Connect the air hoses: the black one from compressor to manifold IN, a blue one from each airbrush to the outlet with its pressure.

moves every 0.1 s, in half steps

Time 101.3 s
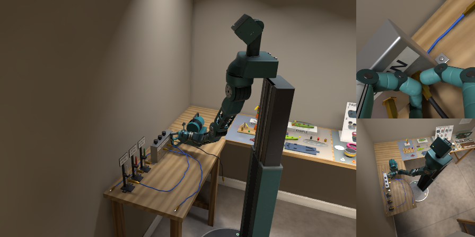C525 R494759704427553543559580503005t500499625i514508636m487508636e563699634

hold
hold
hold
hold
hold
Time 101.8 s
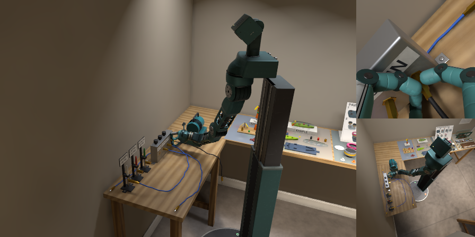C525 R494759704427553543559580503005t500499625i514508636m487508636e563699634

hold
hold
hold
hold
hold
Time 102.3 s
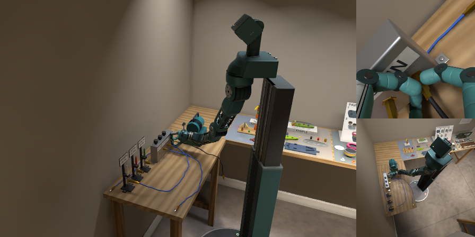C525 R494759704427553543559580503005t500499625i514508636m487508636e563699634

hold
hold
hold
hold
hold
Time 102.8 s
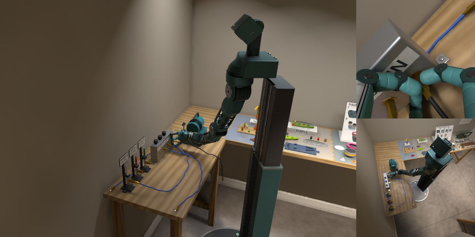C525 R494759704427553543559580503005t500499625i514508636m487508636e563699634

hold
hold
hold
hold
hold
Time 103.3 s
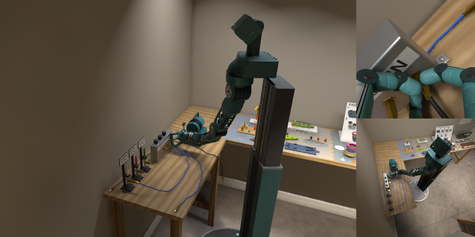C525 R494759704427553543559580503005t500499625i514508636m487508636e563699634

hold
hold
hold
hold
hold
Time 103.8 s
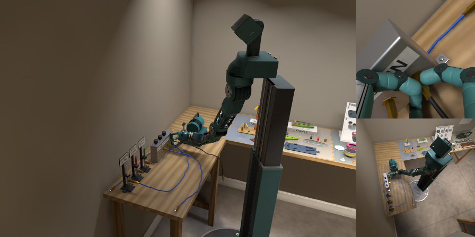C525 R494759704427553543559580503005t500499625i514508636m487508636e563699634

hold
hold
hold
hold
hold
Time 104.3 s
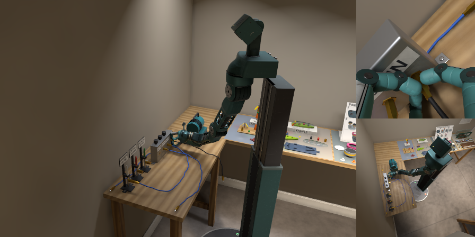C525 R494759704427553543559580503005t500499625i514508636m487508636e563699634

R486498509
R493498505
R499500503
R503500501
R504500501
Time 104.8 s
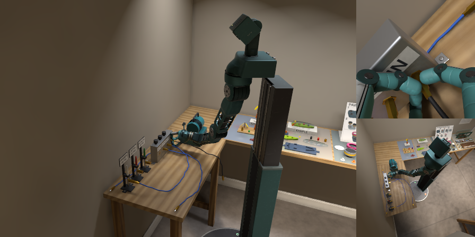C525 R495758704427553543560580503004t500499626i514508638m487507637e564701632

R506500500t500510495i471483466m528484466
hold
hold
R506500500501500502500
hold
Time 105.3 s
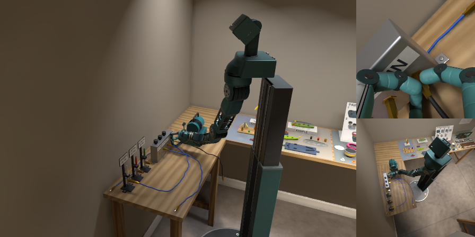C525 R495758704427552543559580503004t500499626i513508638m487507638e564701631

hold
R503500503t500508495i475485473m525486473
R499500504t500503499i489493492m511494492
R496500506t500499500i500500501m500500501
R494500506i501501500m499501500
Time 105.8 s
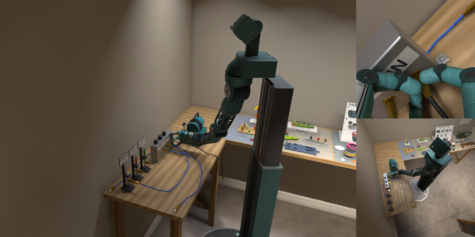C525 R495758704426552543559581503005t500499626i513508638m487508638e564700632

Rt500497501i502501500m498501500
R495502504t500497502i503502500m498501500
Rt500491505i505503500m496502500
Rt500479509i508505499m491505499
R498496501t500469511i509505499m488507498
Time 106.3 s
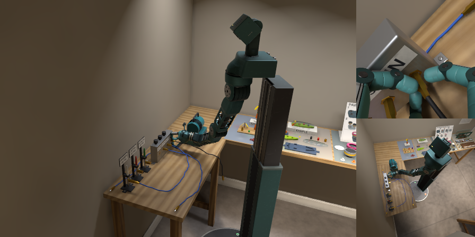C525 R495759704426552543559581503021t500491627i520512637m480512637e564700633

R498488501t500466511i506503499m493504499
R499476498t500468510
R502464495t500472508m501500500
R513456487500498494500t500478507
R528456478500494487500t500491504
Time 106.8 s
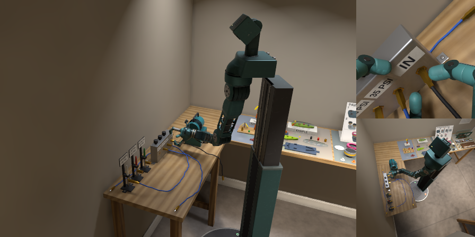C525 R499751701426552542560580505052t500453639i525514637m475514636e569705623

R546466463502488476500t500504501
R563480444503484467500t500516498
R572496433505482460500t500516497
R574508426505480454500
R569520425506478451500t500505498
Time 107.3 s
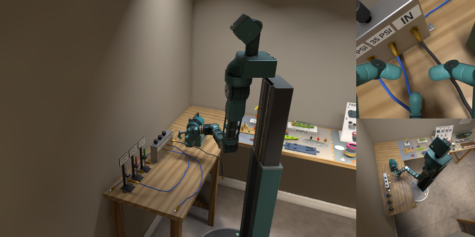C525 R517749685442574534581555519041t500470637i525514637m476514636e575709605

R567528424506478451500t500502499
R566530422506478451500
R566530422507478453500
R561532426506478456500
R556530434503480459500
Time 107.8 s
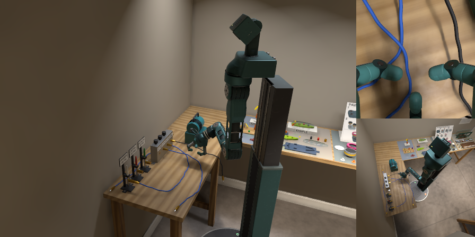C525 R535757664471591531591516539040t500472636i525514637m476514636e578710589

R541522452502486470500
R526514470502490480500
R510506486501496489500
hold
R500500500
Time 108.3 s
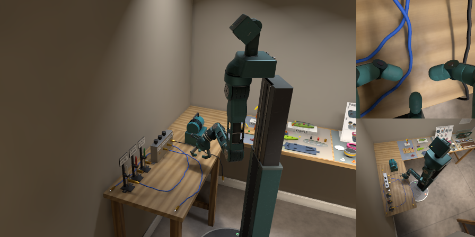C525 R540760659482593531590503544040t500472636i525514637m476514636e579709584

hold
B500500499
B500500495
B500500487
B500500477
B500500467
